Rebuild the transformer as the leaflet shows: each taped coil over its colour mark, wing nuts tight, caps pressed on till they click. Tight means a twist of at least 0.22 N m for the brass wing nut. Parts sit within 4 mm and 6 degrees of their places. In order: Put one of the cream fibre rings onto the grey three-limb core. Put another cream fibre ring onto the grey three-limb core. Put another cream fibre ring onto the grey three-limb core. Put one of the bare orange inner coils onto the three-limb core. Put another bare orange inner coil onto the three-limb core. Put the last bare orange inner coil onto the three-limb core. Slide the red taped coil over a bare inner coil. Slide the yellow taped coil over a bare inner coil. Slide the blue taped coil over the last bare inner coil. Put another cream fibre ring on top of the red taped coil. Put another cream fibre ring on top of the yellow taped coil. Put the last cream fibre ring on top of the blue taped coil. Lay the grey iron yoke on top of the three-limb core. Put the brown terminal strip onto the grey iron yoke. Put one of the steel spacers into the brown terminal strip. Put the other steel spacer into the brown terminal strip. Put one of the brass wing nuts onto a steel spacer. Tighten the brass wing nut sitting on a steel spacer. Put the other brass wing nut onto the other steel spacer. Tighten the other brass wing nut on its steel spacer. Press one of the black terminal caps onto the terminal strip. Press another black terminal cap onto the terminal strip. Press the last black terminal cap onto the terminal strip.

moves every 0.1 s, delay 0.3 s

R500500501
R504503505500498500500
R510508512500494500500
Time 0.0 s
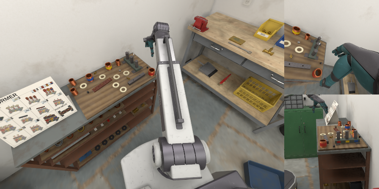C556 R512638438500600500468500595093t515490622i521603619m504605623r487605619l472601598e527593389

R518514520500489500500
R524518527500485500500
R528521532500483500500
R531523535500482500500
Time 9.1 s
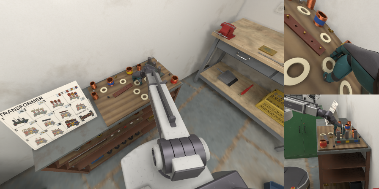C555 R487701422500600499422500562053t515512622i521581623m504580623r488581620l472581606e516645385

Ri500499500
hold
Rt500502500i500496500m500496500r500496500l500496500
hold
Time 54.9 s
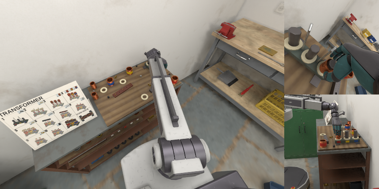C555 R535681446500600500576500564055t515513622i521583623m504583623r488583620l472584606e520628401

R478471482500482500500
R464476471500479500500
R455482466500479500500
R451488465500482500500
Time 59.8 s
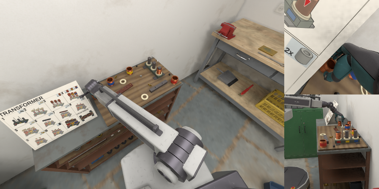C555 R406692381500600500439500579055t515513622i521583623m504583623r488583620l473583606e445637346

Rt500508500i500490500m500492500r500492500l500498501
Rt500510500i500489500m500489500r500490500l500493502
Rt500509500i500495500m500493500r500495500l500490502
Ri500496500m500496500r500494500l500490501
Rt500497500i500498500m499500500r500495500l500491501
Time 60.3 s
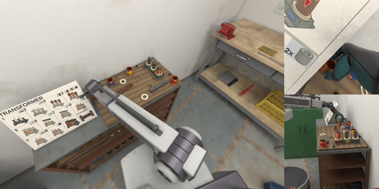C555 R406692381500600500439500579040t515519622i521573623m504575623r488575620l472582606e445637346

Rt501504498i500494499m500498499
Rt501512497i499491499m500496499
Rt501515496
Rt501517496i499489498m500493499r500499500l500498500
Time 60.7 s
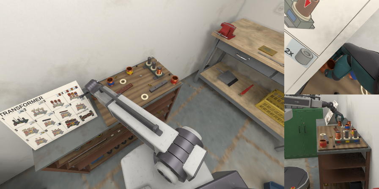C555 R406692381500600500439500579038t515519622i521571623m504573623r488568620l472571608e445637346

Rt501517496i500487498m500492499r500496500l500495500
R501500501m500491499r500495500
hold
hold
Rt501514497i499491499m500495499
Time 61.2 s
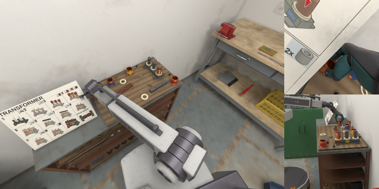C555 R406692381500600500439499579035t515521622i521570623m504572623r488566620l472567608e445637346

R501499501t500505499i500497499m500498499r500501500
Rt500499500i500501500m500501500l500501500
R501497501r500502500
R501489501i500501500m500501500r500502500l500502500
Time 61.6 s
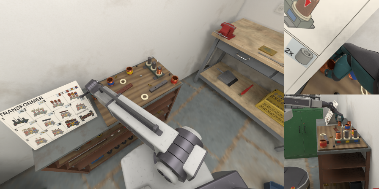C555 R406692381500600500439499579035t515520622i521570624m504571624r488563620l472565608e445637346

R501480501t500499500i500501500m500501500r500502500l500502500
R502474502500503499500t500497500i500503500m500503500r500504500l500504500
R504471503500506500500t500494500i500508500m500507500r500509500l500509499
R504477503500507500500t500492500i500511499m500509499r500513500l500514498
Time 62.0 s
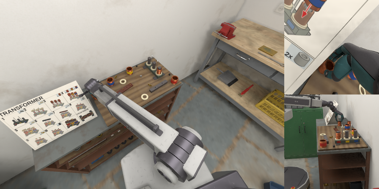C555 R406687381500600500439499579038t515519622i522571623m504573624r488565620l472567608e445633346

R503485502500506500500t500495500r500511500l500514498
R502492502t500498500r500510500
Rt500501500
hold
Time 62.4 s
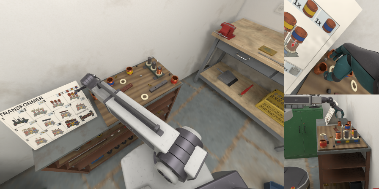C555 R407677382500600501447499585055t515512622i522581623m504581623r488577620l472580606e445625345

hold
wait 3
R499509499499500500500
R498518498
R498523499
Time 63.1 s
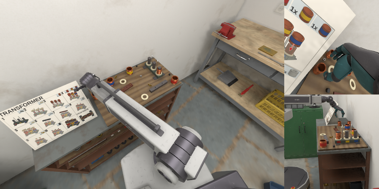C555 R407676382500600501447499585055t515513622i522583622m504582623r488583620l472585606e445624345

R498525499
R499521499
R501516500
R501511501
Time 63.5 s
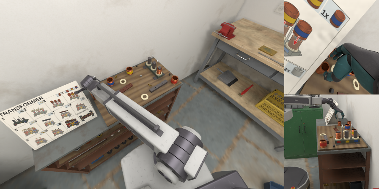C555 R406685381500600500447500585055t515513622i522583622m504583623r488583620l472585606e443632345

R501508501
R500504501
R500501501
hold
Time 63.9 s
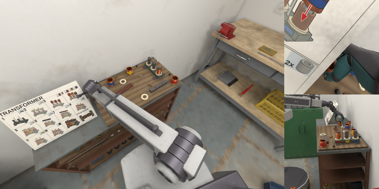C555 R406691381500600500447500585055t515513622i522583622m504583623r488583620l472585606e443637345

hold
Rt500503500i499493500m500497500r500497500l501497501
Rt500507500i499490500m500493500r500494500l501493501
Rt500510500i500490500m500490500r500491500l500491502
Rt500510500i500495500m500489500r500489500l500490501
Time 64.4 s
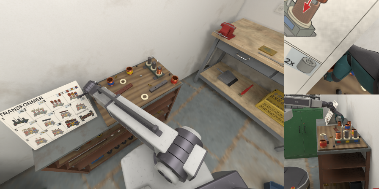C555 R406692381500600500447500585054t515513622i521582622m504582623r488583620l472584606e443637345

Ri500497500m500495500r500494500l500493501
Rt500493500i500497501m500501500r500495499
hold
Rt500504499i500501500m501497499r500497500l500498500
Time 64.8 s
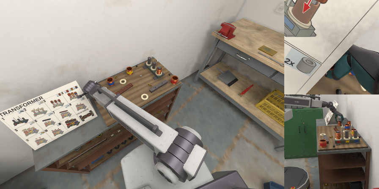C555 R406692381500600500447500585037t515521622i521573623m503574623r488572620l472573608e443637345

Rt501515497i500497499m501494499
Rt502522495i500493498m500492498
Rt501519495
Ri499492499m500491498r500499500l500499500
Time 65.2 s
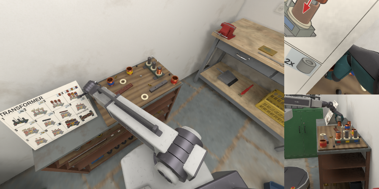C555 R406692381500600500447500585037t515521622i521572623m504573623r488569620l472570608e443637345

Ri499491499
hold
hold
hold
R502492501500501500500
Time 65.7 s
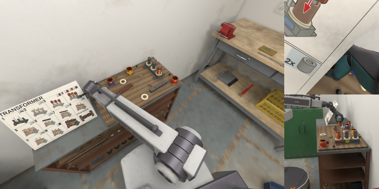C555 R406692381500600500447500585034t516523622i521571623m503573623r488567620l472569608e443637345

R504485503500504500500
R512482508500511500500
R522482515500517500500
R535482523500519500500
R545482530500519500500
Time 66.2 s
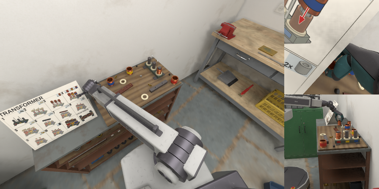C555 R407688381500600500452500588034t516523622i521571623m503573623r488567620l472569608e444633344

R549483533500518499500
R550485534500516499500
R551486534500514499500t500516496
R552486534500513500500
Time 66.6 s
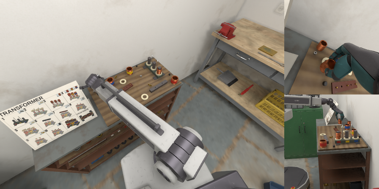C555 R423680393499600500478500598034t515523622i521571623m503573623r488567620l472569608e453626351

R552487534500512500500
R551487534500512499500
R551488534501512499500
R551489534501512499500
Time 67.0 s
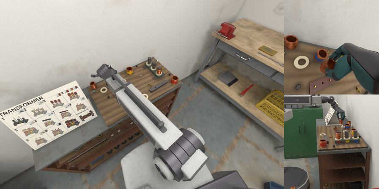C555 R445674407499600499499501600034t515523622i521571623m503573623r488567620l472569608e467621363

R552489534500512499500
R552489534500512499500
R551489534500512499500
R551490534500512499500
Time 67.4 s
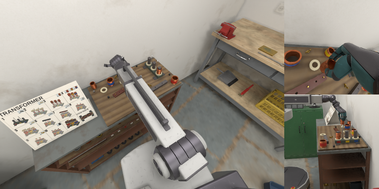C555 R467669423499600499518501598034t515523622i521571623m503573623r488567620l472569608e480617375

R552491535501512499500
R552491534501513499500
R551491534500514499500
R551492534500515500500
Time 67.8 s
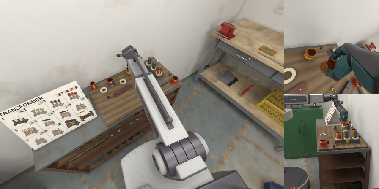C555 R489665438500600499535501594034t515523622i521571623m503573623r488567620l472569608e494614390

R549494532501517500500
R544496529501519499500t499516495i500492498m501490497
R532499522500518499500
R519502514500516499500
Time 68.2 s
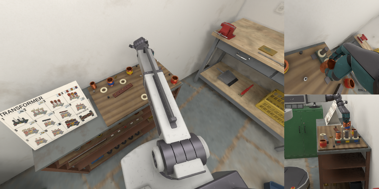C555 R514661455499600500558501581034t515523622i521571623m503573623r488567620l472569608e507611406

R509506507500511499500
R504508503500505499500
R501506500
Rt501517496i499493499
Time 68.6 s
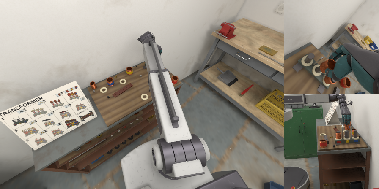C555 R523662461500600500575501566034t514522621i521571622m504573623r488567620l472569608e510612417

hold
hold
hold
hold
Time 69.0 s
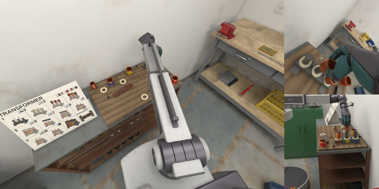C555 R524664462500600499576500565035t514522622i521571622m504573623r488567620l472569608e510613417

hold
R500503500
R500506500
R500506500t502517496
R500507501
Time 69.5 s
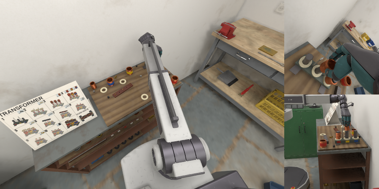C555 R524664461500600499576500565035t514522622i521571623m504573623r488567620l472569608e510614417

R500512501
R500518500
R500523500
R500524500
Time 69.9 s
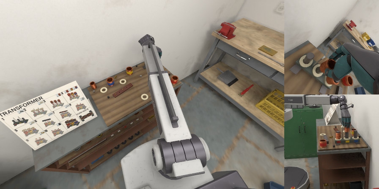C555 R524669462500600499576500565035t515522622i521571623m504573623r488567620l472569608e510617417

R500521501
R500516501
R500511500
R500507500
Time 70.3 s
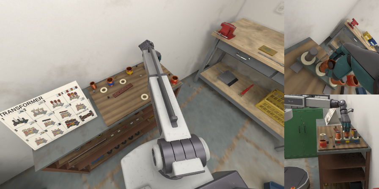C555 R524679462500600499576500565035t515522622i521571623m504573623r488567620l472569608e510626417

hold
hold
R500501500t501513497i500494499m500493498
Rt500504499i500498500m500497499
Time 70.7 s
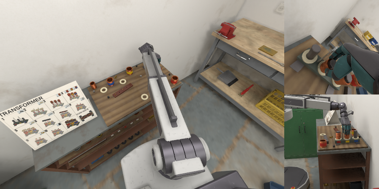C555 R524682461500600500576500565036t515522622i521572623m504574623r488567620l472569608e510629417

Rt500499500i500501500m500501500
Rr500501500l500501500
R501500501t500499500i500501500m500501500r500502500l500502500
Rt500499500i500501500m500501500
R500500500t500497500i500503500m500503500r500504500l500504500
R500500500t500493500i500507500m500506500r500508500l500508499
Rt500493500i500508500m500506500r500511500l500512498
Rt500495500i500505500r500510500
